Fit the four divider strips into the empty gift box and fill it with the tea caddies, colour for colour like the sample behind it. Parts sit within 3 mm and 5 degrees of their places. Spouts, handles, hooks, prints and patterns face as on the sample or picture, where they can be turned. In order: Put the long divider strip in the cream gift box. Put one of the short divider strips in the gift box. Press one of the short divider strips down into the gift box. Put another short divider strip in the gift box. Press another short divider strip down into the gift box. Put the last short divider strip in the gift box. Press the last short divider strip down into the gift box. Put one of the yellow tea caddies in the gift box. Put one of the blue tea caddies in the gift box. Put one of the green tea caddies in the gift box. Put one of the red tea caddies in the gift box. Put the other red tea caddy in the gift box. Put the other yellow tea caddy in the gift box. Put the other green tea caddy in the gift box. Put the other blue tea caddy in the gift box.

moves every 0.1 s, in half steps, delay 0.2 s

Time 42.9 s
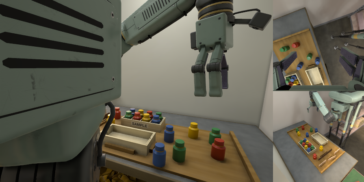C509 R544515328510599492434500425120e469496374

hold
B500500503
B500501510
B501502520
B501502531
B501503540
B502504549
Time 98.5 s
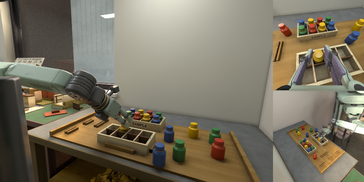C509 R486557391543566562582501442035e371509367

R512458486500504500500
R524458470500510500500
R542464449500518500500
R557474433497522501500
R564486423497524501500e554478521
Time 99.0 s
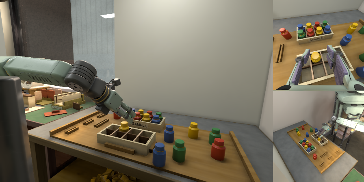C509 R489549387545566560580501440052e373505367

R565494421499526502500
R562502422499526502500
R562504422497526501500e574526536
R560508427498524499500e574536536
R550512438500520500500e564518524
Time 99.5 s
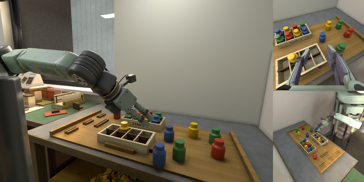C509 R505546367556568548564501424052e387500372

R534516455500514500500e546506512
R519518476498508499500
R509512491
hold
R500500500
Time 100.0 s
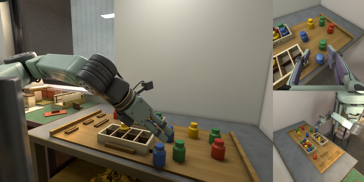C509 R517549353563568538552500414052e402505378

hold
R500502500
R500516500
R501530498
R501536498
R501532498499502502460
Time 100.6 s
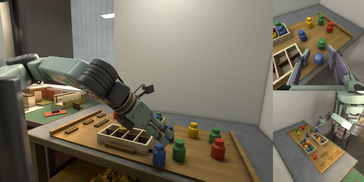C509 R517552353563568537551500414052e403506379

R498522499499502502460
R500510500500500500460
R500504500500500500460
R500502500500500500462
hold
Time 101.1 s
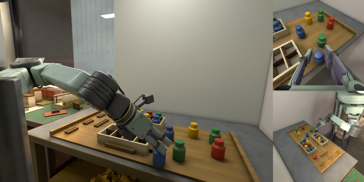C509 R518558352563568537551500414034e404509380

hold
R500482500
R499464502
R495448504500498500500
R490442511500496500500
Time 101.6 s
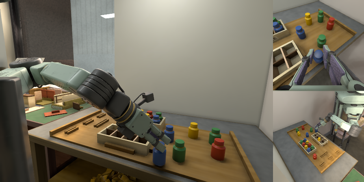C509 R517556352563568537551500414027e404509380

R476452526502490501500
R460466543500484500500
R443476559500480500500
R432480571500476500500
R429480574500474500500
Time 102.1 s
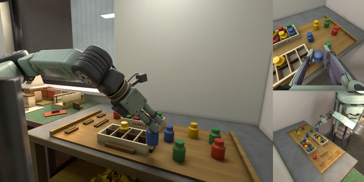C509 R511544359559569542558500419027e396504376

R429478574502474501500
R425480576502472501500
R425480576500472500500
R429480574500474500500
R431480568502476501500
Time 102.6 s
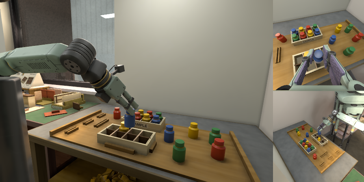C509 R491538379547568555576500435027e376505369

R445490555502480501500
R459506540500484500500
R477530524500490500500
R490550511
R497550505
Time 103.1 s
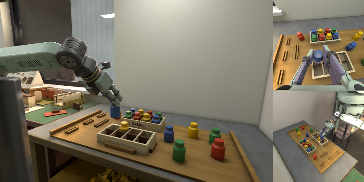C509 R476537394537568563587500450027e365507362

R500538500
R501522498
hold
hold
hold
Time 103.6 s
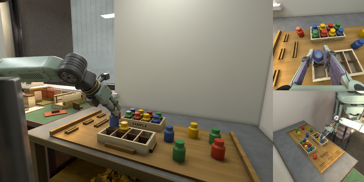C509 R476547395536568564587500451027e363512363

R500510500
R499520502
R500528500
R498534499
R500534500
R500530500
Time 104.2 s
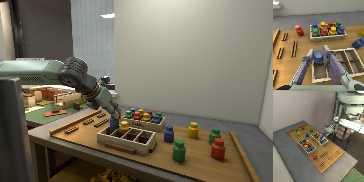C509 R475550395536568563587500451027e363513363

R501520498
R500510500500500500510
R500504500500500500508
hold
hold
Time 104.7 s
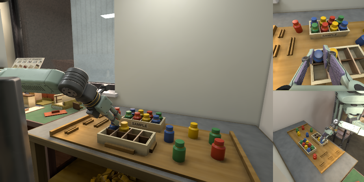C509 R476557395536568564587500451028e363517364

hold
hold
R500482500
R506462496
R526454484500506500500
R549454471500514500517
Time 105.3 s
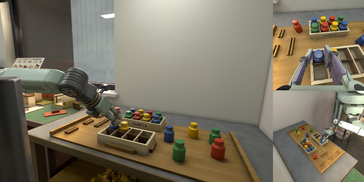C509 R476556395536568564587500451036e363516364

R572464456500520500500
R586476445500522500500
R593486442501524498500
R596490439501526498500
R598494440500526500500
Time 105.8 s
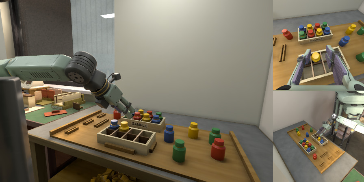C509 R490545386544568558580500440050e375509370

R595498441500526500500
R595500441501528498500
R595502441501526498500
R590510443501524498500
R577518450500522500500
